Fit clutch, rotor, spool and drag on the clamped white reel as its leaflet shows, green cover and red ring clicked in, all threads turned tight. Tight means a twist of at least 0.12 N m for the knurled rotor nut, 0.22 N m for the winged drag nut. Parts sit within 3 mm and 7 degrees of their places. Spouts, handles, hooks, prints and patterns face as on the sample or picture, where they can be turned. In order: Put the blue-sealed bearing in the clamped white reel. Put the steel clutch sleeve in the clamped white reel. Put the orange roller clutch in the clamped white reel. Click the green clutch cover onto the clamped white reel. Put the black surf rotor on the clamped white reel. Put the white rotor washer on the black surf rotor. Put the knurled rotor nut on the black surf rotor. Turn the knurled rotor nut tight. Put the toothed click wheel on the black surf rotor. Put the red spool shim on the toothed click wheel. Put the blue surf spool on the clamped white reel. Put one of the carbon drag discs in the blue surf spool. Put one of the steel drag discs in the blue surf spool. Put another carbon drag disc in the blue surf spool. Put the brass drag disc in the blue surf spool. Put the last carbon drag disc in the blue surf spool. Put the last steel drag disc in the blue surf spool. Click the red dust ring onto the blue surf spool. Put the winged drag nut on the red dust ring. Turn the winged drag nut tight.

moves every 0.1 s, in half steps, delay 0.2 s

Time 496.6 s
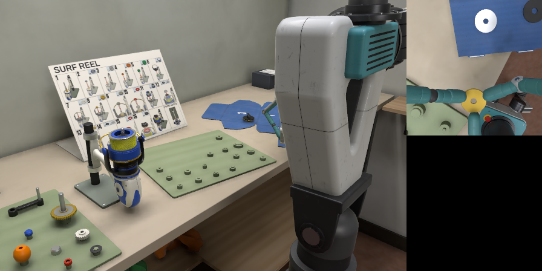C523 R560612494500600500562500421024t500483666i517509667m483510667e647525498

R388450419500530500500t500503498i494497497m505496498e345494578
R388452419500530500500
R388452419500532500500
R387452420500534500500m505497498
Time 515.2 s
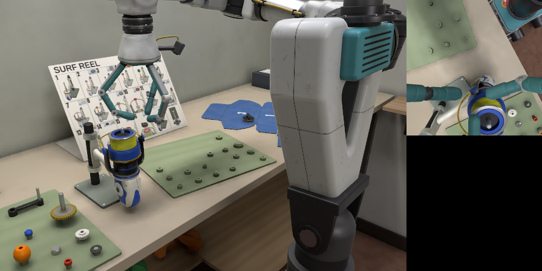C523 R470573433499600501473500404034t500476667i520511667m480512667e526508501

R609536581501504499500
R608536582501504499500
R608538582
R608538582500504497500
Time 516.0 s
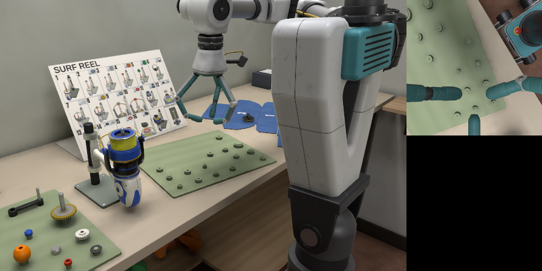C523 R507586462500600500468500405034t500476667i520511667m480512667e572518521

R608538582501506499500
R608538585501508499500
R608536582500508500500
R608536582
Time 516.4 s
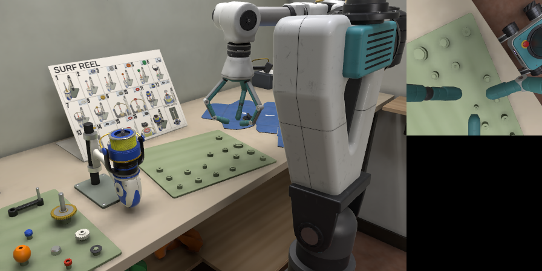C523 R525593477500600500465500406034t500476667i520511667m480512667e602522520

R608534582501506499500
R608534585
R608534585501506499500
R608534585
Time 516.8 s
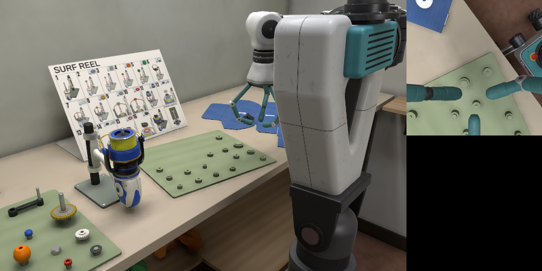C523 R543599491500600500462500408034t500476667i520511667m480512667e630524510

R608534585500506500500
R603534581501506499500e580496425
R592534575501508499500e565502437
R568536553501512499500e539500457
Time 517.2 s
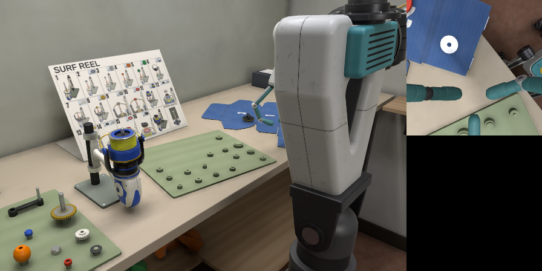C523 R562606506500600500459500409034t500476667i520511667m480512667e649523497

R543534533500514500500e523500475
R521524513
hold
R500502500503502500500
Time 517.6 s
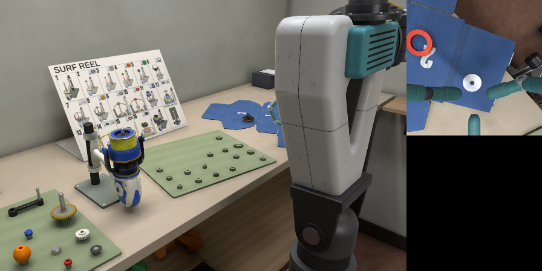C523 R575612517500600499453499412034t500476667i520511667m480512667e657523488

hold
hold
R499496496
R497508494
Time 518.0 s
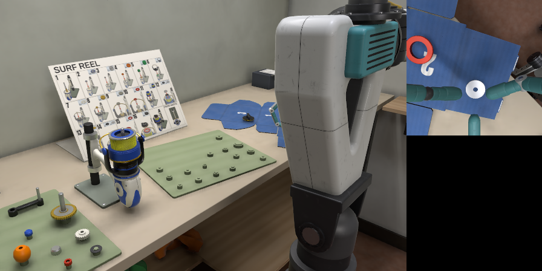C523 R576614518500600500451500413034t500476667i520511667m480512667e658523488

R494528494
R494544494
R496548496
R499542496
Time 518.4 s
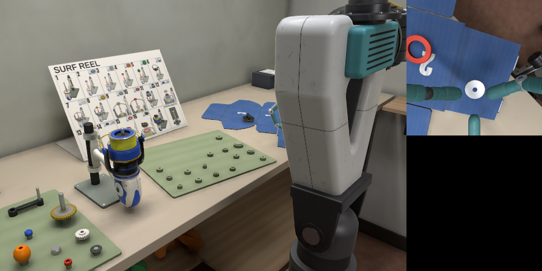C523 R575615517500600500451500413034t500476667i520511667m480512667e657523488

R500530497
R500522497
R500514497
R500508497
